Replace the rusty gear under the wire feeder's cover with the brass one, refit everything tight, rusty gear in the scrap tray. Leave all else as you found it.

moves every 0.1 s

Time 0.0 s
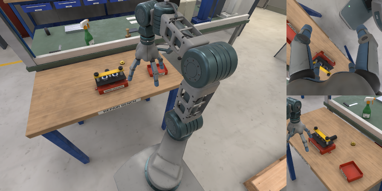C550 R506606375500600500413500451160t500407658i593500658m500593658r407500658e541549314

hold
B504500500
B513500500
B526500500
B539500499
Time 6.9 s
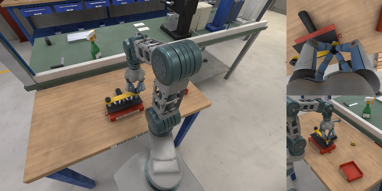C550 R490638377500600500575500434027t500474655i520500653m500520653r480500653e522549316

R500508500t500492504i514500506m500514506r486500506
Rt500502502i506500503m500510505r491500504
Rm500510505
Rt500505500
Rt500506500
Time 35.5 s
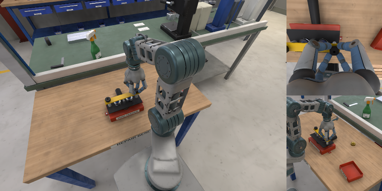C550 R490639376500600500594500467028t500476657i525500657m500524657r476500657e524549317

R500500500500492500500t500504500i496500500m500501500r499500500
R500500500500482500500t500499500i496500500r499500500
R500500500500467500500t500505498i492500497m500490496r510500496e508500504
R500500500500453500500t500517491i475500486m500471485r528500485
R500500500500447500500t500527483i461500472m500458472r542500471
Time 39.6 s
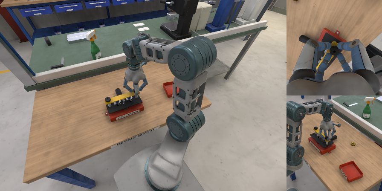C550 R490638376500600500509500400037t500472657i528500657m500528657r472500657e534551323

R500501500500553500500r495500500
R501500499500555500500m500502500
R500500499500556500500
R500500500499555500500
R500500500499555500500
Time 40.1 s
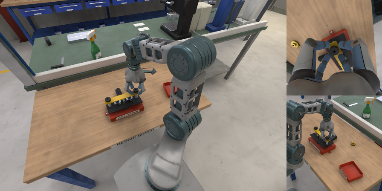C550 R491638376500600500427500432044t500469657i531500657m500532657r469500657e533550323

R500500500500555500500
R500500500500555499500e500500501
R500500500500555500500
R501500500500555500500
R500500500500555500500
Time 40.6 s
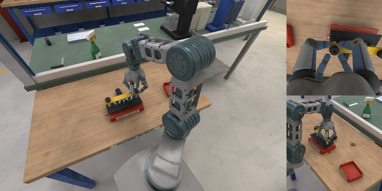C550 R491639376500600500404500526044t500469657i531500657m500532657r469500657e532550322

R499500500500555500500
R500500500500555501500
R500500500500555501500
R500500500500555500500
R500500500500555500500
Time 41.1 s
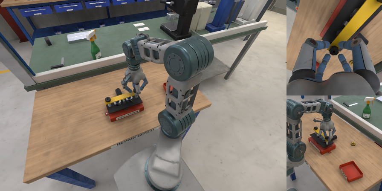C550 R491639376500600500482500598044t500469657i531500657m500532657r469500657e531550321

R500500500500555500500
R500499500500555500500
R500500500500555500500
R500500500500555500500e498501499
R500500500500555500500
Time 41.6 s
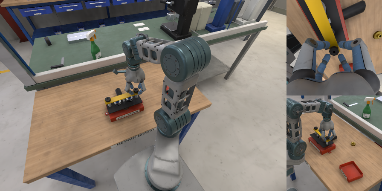C550 R491639376500600500567500574044t500469657i531500657m500532657r469500657e529549320

R500500500500555500500
R499500500500555500500t500505500i496500500m500495500r505500500
R500500500500555500500
R501499500500552500500t500505500m500495500r505500500
R500499500501537500500t500505500i496500500m500495500r505500500
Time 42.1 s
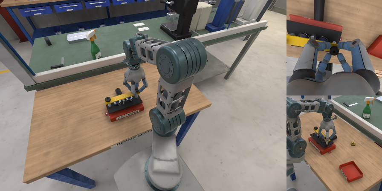C550 R491638376500600500597500477034t500474657i527500657m500527657r473500657e525549318

R500500500500519500500t500505500i496500500m500495500r505500500
R500500500500507500500t500505500i496500500m500495500r505500500
R500500500500500500500t500505500i496500500m500495500r505500500
R500500500500492500500t500500499i496500501m500499500r501500500
R500500500500483500500t500502499i501500500m500498499r502500499
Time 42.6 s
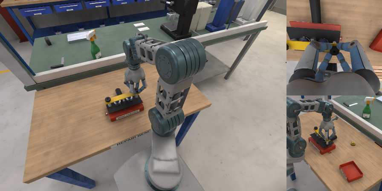C550 R490638376500600500597500475027t500478658i523500658m500524658r477500658e525549317

R500500500500467500500t500513493i483500491m500481490r519500490e507500504
R500500500500453500500t500525487i467500479m500465478r535500478
R501500500500447500500t500531480i457500468m500455466r545500466
R500499500500446500500
R500499501500445500500i459500469r543500467
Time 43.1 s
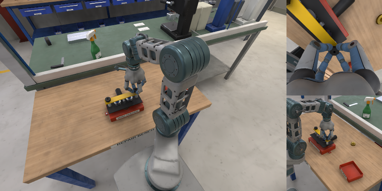C550 R490638376501600500581500558022t500480656i521500656m500521657r480500657e528549319

R500499501500445501500
R500499501500446501500
R500499501500446500500
R500499501500446500500
R500499501500445500500
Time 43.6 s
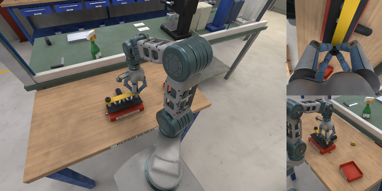C550 R491638376500600500495500600022t500480656i521500656m500521657r480500657e530550321

R500499501500445500500
R499499501500446500500
R499499501500446500500
R499499501500445500500
R499499501500445500500
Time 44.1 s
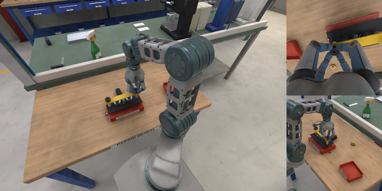C550 R491638376500600500418500558022t500480656i521500656m500521657r480500657e531550321

R499499501499445500500
R499499500500446500500
R499499500500446500500
R499499500500445500500
R499499500500445500500
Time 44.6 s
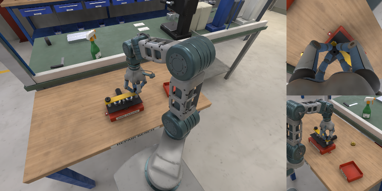C550 R491638376500600500412500453022t500480656i521500656m500521657r480500657e532550322

R499499500500446500500
R499498500500446500500
R499498500500445500500
R499498499500445500500
R500497499500445500500
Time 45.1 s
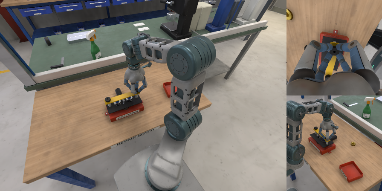C550 R490638376500600500492500400022t500480656i521500656m500521657r480500657e533551323

R500497499500449500500
R500497499501464500500
R500496500501481500500
R500496500500493500500
Rt500529482i459500468
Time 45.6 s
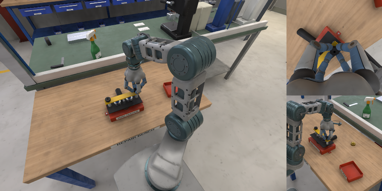C550 R491638376500600500537500407022t500480656i521500656m500521657r480500657e534551323

hold
hold
R500498499501496500500t500515492i477500487m500475486r524500486
R500499499501494500500t500500499i500500501m500501500r499500500
R500499500500502500500t500498500i502500500m500502500r498500500e503502502
R500500500499515500500t500496500i504500500m500504500r496500500
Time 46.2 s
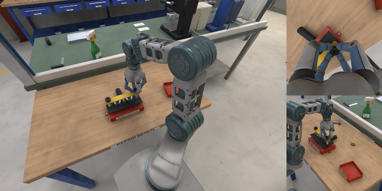C550 R490638376500600500541500409025t500479657i522500657m500523657r478500657e534551323

R500501500500533500500t500492500i508500499m500508499r492500499
R500501499500547500500t500490501i510500500m500508500r490500500
R500501499500554500500t500493500i506500500m500505500r493500500
R501500500500555500500t500497501i502500501r497500501
R500500500500555500500
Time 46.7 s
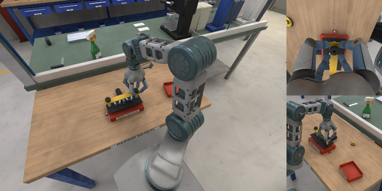C550 R490638376500600500460500408044t500468657i532500657m500531657r468500657e534551323

R500500500500555500500
R500500500500555500500
R500500500500555500500
R500500500500556500500
R500500500499556500500
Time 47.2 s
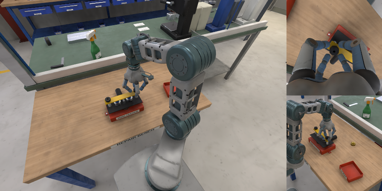C550 R491638376500600501401500486044t500468658i531500658m500531657r468500658e533550322

R500500500499555500500
R500500500500555500500e500500500
R500500500500555500500
R501499500500555500500
R500500500500555500500
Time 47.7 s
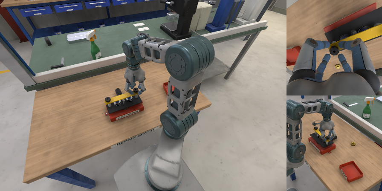C550 R490638376500600500429500570044t500468658i531500658m500531657r468500658e531550322

R499500500500555500500
R500500500500555500500
R500500500500555500500
R500500500500555500500e499500498
R500499500500555500500
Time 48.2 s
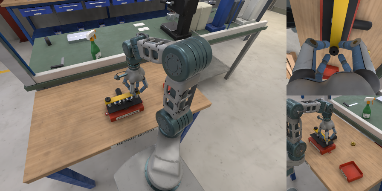C550 R491638376500600500532500595044t500468658i531500658m500531657r468500658e530550321

R501500500500555500500
R500500500500555500500
R499500500500555500500
R500500500500555500500t500506500i495500500m500496500r506500500
R500500500500555500500e496499497
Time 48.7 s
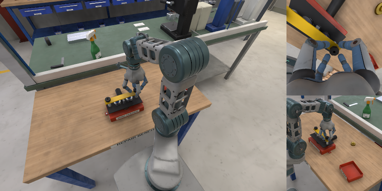C550 R491638376500600500597500523042t500469658i530500658m500531657r469500658e527549319

R500500500500552500500t500506500i495500500m500496500r506500500
R500500500500536500500t500506500i495500500m500496500r506500500
R499500500500519499500t500506500i495500500m500496500r506500500
Rt500506500i495500500m500496500r506500500
R500500500500500500500t500501499i499500499m500495500r501500499
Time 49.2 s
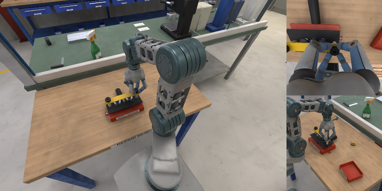C550 R490638376500600500594500467028t500478658i524500658m500525658r477500659e525549318

R501500500500492500500t500512494i482500491m500483492r519500491
R501500500500483500500t500523486i466500479m500467480r535500478
R500500500500467500500t500532479i455500466m500457467r545500465
R500500500500453500500i457500467m500458468
R500499500500447500500t500529481i458500468r543500466
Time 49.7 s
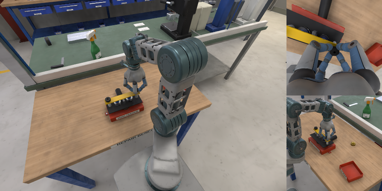C550 R490638376500600500599500512023t500480656i521500657m500522657r479500657e526549319

R500499500500446501500m500459469
R500500500500446501500
R501500500500446500500e508501505
R500500500500445500500
R500500501500445500500
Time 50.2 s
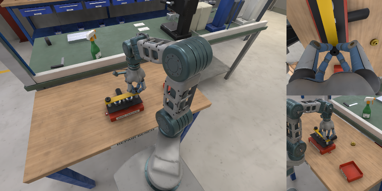C550 R490638376500600500543500590023t500480656i521500657m500522657r479500657e530550321

R500500501500446500500
R500499501500446500500
R500499501500446500500
R500500500500446500500
R499500500500445500500
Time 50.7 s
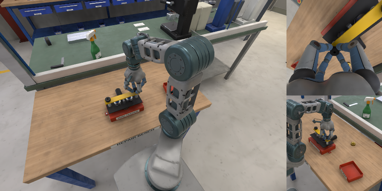C550 R491638376500600500448500585023t500480656i521500657m500522657r479500657e531550321

R500500501500445500500
R500500501500446500500
R499500500500446500500
R499500500500446500500
R500500500500445500500
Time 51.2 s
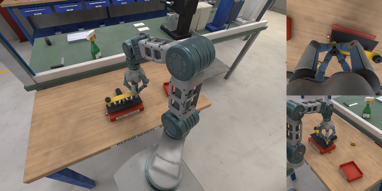C550 R491638376500600500401500511023t500480656i521500657m500522657r479500657e532550322

R500499500500445500500
R499499500500446500500
R500500500500446500500
R500499500500445500500
R500499500500445500500
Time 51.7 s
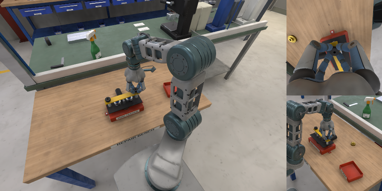C550 R491638376500600500446500416023t500480656i521500657m500522657r479500657e533551323

R500499500500446500500
R500499500500446500500t500528482m500458468
R500499500500449500500
R500499500500464500500
R500499500500481500500
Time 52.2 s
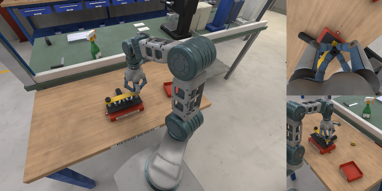C550 R490637376500600500531500405023t500480656i521500657m500522657r479500657e534551323

R500499500500493500500
hold
hold
R501496496
R503493490500503500500
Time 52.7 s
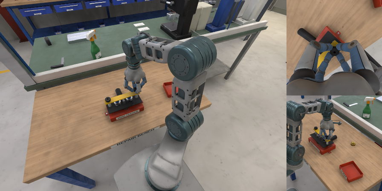C550 R491637376500600500537500407023t500480656i521500657m500522657r479500657e534551322

R508494479500518500500
R512497470500533500500
R514499462500541500500
R515499459500543500500
R515500460499543500500e530501476
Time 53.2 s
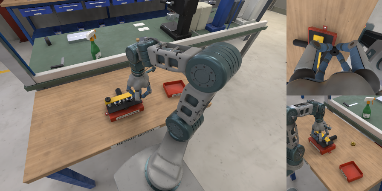C550 R497635360500600501482501402023t500480656i521500657m500522657r479500657e545549310

R513501465499543500500
R510503473499543500500
R505508482499542500500
R504515487499542500500t500528483m500458467
R504522490499543500500
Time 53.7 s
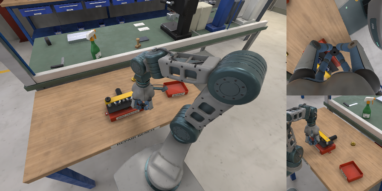C550 R502637347500600500422501437023t500480656i521500657m500522657r479500657e555550303

R503529492500543500500
R502535495500543500500
R502540496500543501500
R501542497500543501500
R500537498500543500500
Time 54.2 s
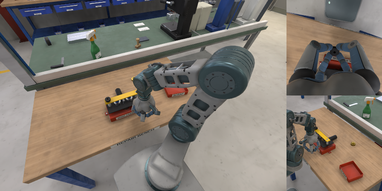C550 R503658344500600500402500519023t500480656i521500657m500522656r479500657e548549308

R500530499500540500500e481501515
R501522500500525500500
R501514500t500521488i466499478m500466477r535499476
R500507500t500507497i488500494m500487494r513500494
R500502500500500501500t500499500i501500500m500501500r499500500
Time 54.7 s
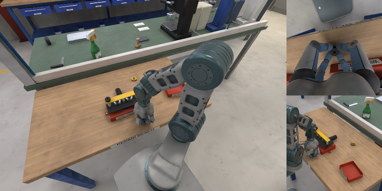C550 R503668343500600500416501555024t500480656i522500657m500522657r479500657e541550314

Rt500497500i503500500m500503500r497500500
Rt500496500i505500500m500505500r495500500
Rt500491500i508500500m500508500r491500500
hold
Rm500504501r495500500
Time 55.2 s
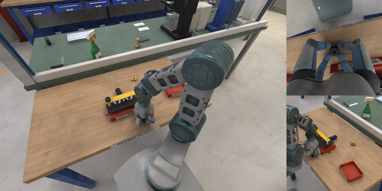C550 R503668344500600500416500555041t500471657i530500657m500531657r470500658e541550314

hold
hold
R500488500
R500474500500503500500
R499460500500518500500
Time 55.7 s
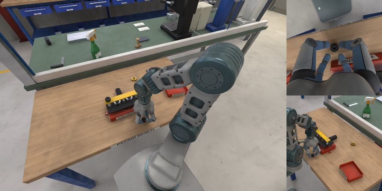C550 R503663343500600500417500556044t500469657i532500657m500532658r469500658e545549310

R497452501500533500500t500500501
R495449502500541499500
R493453502500543499500e514500491
R491461503499544500500e505498498
R489468503499544500500
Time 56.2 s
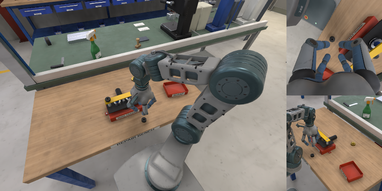C550 R499637345500600500481500598044t500469658i532500657m500532658r469500658e555550304

R485476505500543500500
R480484507500543500500
R474491509500543500500
R466497511500543500500
R456500513500543500500
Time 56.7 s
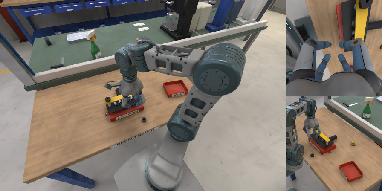C550 R486631349500600500557500582044t500469658i532500657m500532658r469500658e546549310

R449500515500543500500
R447500517500543500500
R447500517500542501500e455507524
R450501516501542501500e458509521
R456504513501540500500e462510518
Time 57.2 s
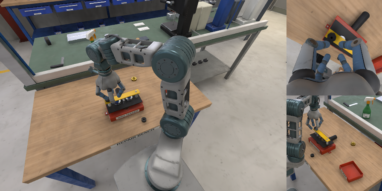C550 R458631357501600499598499518044t500469658i532500657m500532658r469500658e522551323

R470511509501526500500e473506512
R485517504
R496517502
R499515501t500506500i496500501m500494500r505500500
R500509500
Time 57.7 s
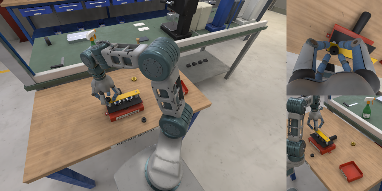C550 R452639359501600500600499503039t500471658i530500658m500530658r471500658e513554327

Rt500506500i495500500m500494500r505500500
R501500500500500501500t500506500i494500500m500494500r505500500
R500500500t500506500i494500500m500494500r505500500
Rt500506500i494500500m500494500r505500500
Rt500501499i494500500m500497500r505500500
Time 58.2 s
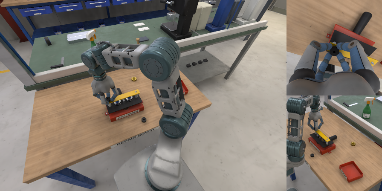C550 R452639359500600500600500503026t500478659i523500658m500523659r477500658e514554327

Rt500502499i498500500m500497499r501500500
Rt500515493i482500491m500480490r518500491
Rt500526486i466500478m500464477r534500478
Rt500533478i456500465m500454464r544500465
Ri457500466r543500466
Rr543500467
Rt500531480
hold
R501499500500498500500
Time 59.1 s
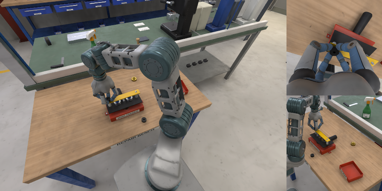C550 R452640359500600500600500503022t500480657i520500657m500521658r479500657e514554327

R501499500500491500500
R501499500500480500500
R501499500500464500500
R501499500500450500500
R501499500500444500500
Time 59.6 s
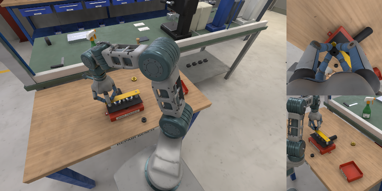C550 R452640359500600500587500550022t500480657i520500657m500521658r479500657e513554327

R501499500500443500500
R501499501500443500500
R501499501500443500500
R501499501499444500500
R500499501499444500500
